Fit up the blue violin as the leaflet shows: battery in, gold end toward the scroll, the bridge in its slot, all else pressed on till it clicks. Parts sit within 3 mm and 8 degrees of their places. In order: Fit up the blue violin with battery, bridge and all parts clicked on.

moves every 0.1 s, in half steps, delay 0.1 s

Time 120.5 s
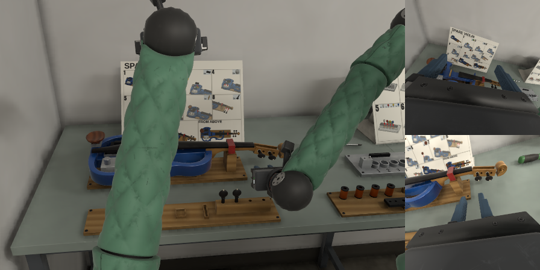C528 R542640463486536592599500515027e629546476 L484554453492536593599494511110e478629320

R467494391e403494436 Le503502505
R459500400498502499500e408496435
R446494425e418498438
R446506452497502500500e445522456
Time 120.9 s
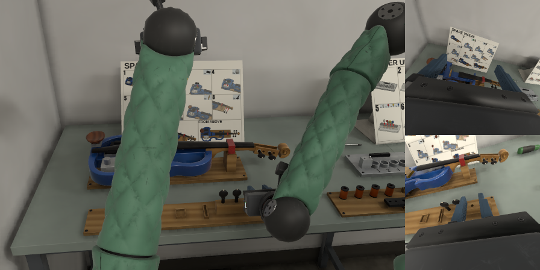C528 R535640440487536592599500514027e609543463 L484554453492536593599494511110e478629321

R458506485
R475506508
R490504518500500500500
R498502512
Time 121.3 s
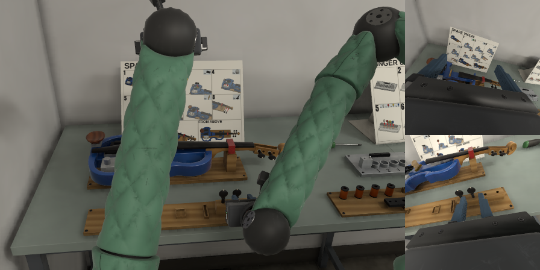C528 R526642435488537592599500513027e602545458 L484555453492536593599494511110e478630321

R500500506
R500500503
hold
R503498503
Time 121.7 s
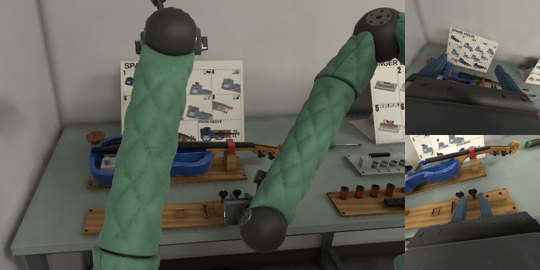C528 R525643437488537592599500513027e602546458 L484555453492536593599494511110e478630321

hold
hold
R503498500
hold
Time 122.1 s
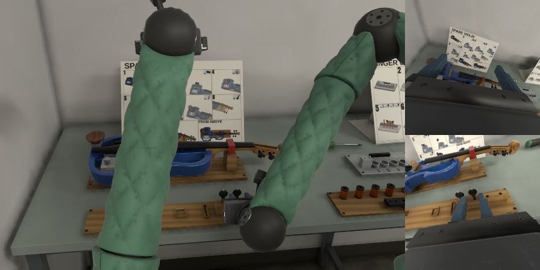C528 R525643437488538592599500513027e602546458 L484555453492536593599494511110e478630321

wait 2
R501502517
R500506534
R500508534
R501506524
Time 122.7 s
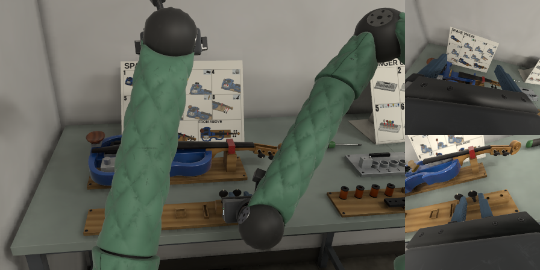C528 R524644441489537592599500512027e604546459 L484555453492536593599494511110e478630321

R500504516
R501502511
R500500506
hold
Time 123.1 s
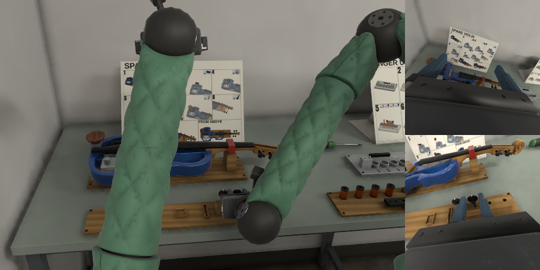C528 R524646445488537592599500513027e605547460 L484555453492536593599494511110e478630321

hold
R503498500500500500473
hold
hold
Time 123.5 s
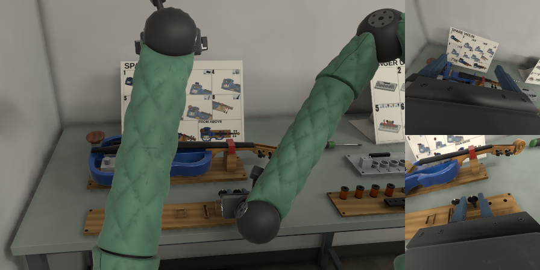C528 R524646445488537592599500513027e605547460 L484555453492536593599494511110e478630321

R504496498
hold
hold
hold
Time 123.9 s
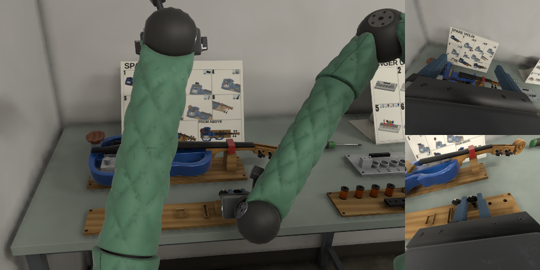C528 R524646445488537592599500513022e605547460 L484555453492536593599494511110e478630321

hold
R503474500
R503450500
R504440498494500500500e513466509
R506444500490500499500e521464512
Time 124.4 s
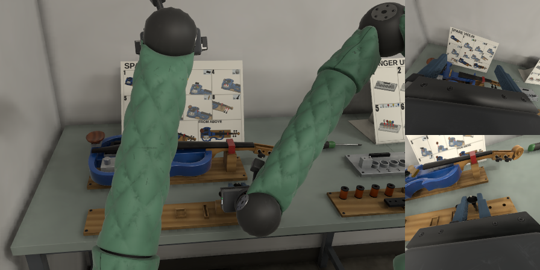C528 R524640446488538592599500513022e606544461 L484555453492536593599494511110e478630321

R506448508479502497500e539466525
R510454519467502496500
R516458537461500496500
R524468549461500496500
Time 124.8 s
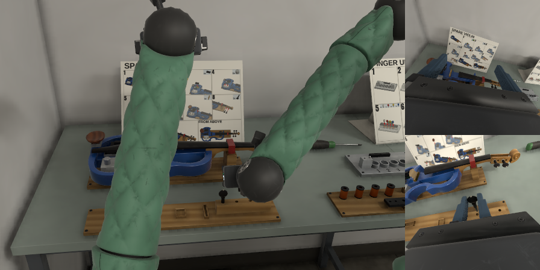C528 R525630448490553584599500512022e614535466 L484555453492536593599494511110e478630321

R530478567461500496500
R532486580461500496500
R535496585461498496500e600512549
R535500585461498496500e596514542
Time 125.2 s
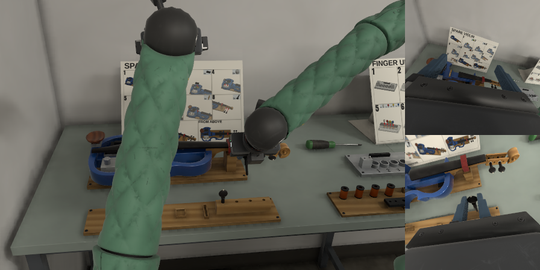C528 R531627462492574566599500512022e635533478 L484555453492536593599494511110e478630321

R537502586461500496500
R536504581461500496500
R533502581461500496500
R533500581461500496500
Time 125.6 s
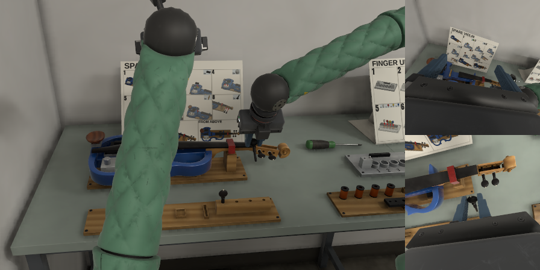C528 R537628480494590543599500513022e655536486 L484555453492536593599494511110e478630320

R535500582461500496500
R535500582461500496500
R537500584461500496500
R538502585463500495500
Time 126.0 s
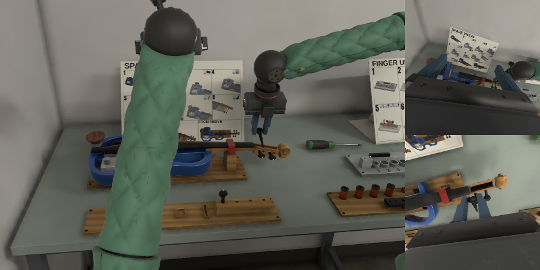C528 R544629497498599516599500512022e668542489 L484555453492536593599494511110e478630320

R535506582464500496500
R533514578461500496500
R529524561461500496500
R524530546463500495500
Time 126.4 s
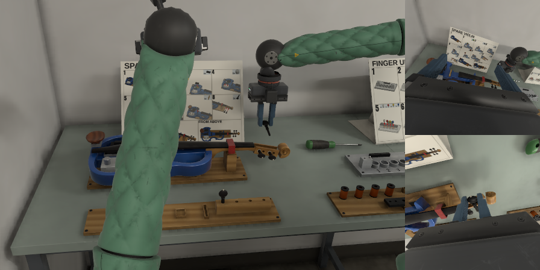C528 R551631514501599489599501512022e672551490 L484555453492536593599494511110e478630320

R516536524464500496500
R511540512467500496500
R507544504479500497500
R504540498
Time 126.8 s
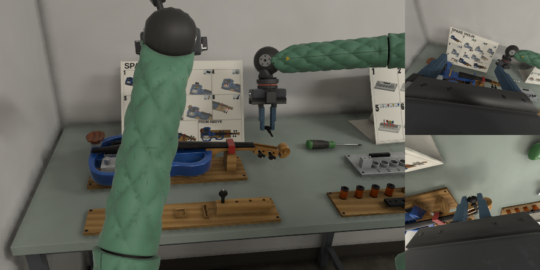C528 R553640519504593464599500512022e668561489 L484555453492536593599494511110e478630320

R504530498
R504522498500500500500
R501512498
R501508498
